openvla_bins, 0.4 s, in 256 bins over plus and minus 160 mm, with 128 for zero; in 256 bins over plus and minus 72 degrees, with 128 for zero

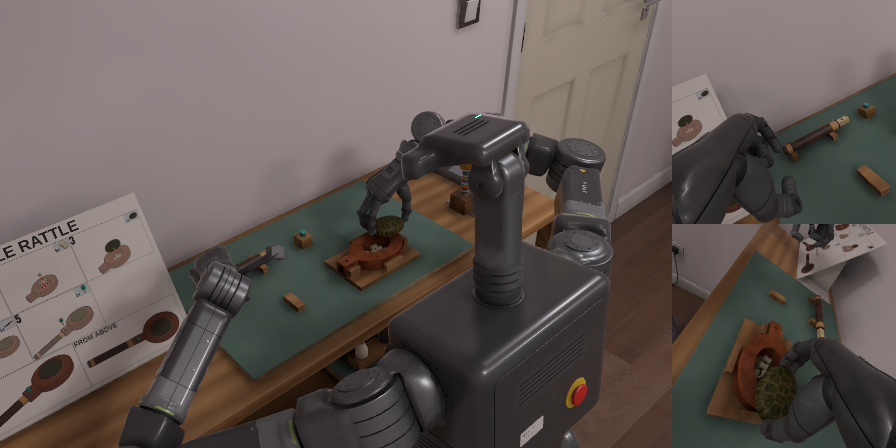R 113 -5 1502, 3 82 58, -89 28 -35, 69, tips 15 5 124, 24 89 125, 6 89 125, -10 41 57, -22 41 52. L -187 109 1276, 15 46 87, 53 71 -46, 19, tips 17 -23 107, 17 -71 107, 6 -44 74, -10 -40 66, -21 -39 60. Base. Camera 950, -3 -82 -57

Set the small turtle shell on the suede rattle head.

110 145 112 127 111 117 144 128 128 128 128 128 128 128 128 128 128 129 127 128 128 128 128 128 128 128 128 128 50 128 128 128 128 128 128 128 128 128 128 128 128 128 128 128 128 128 128
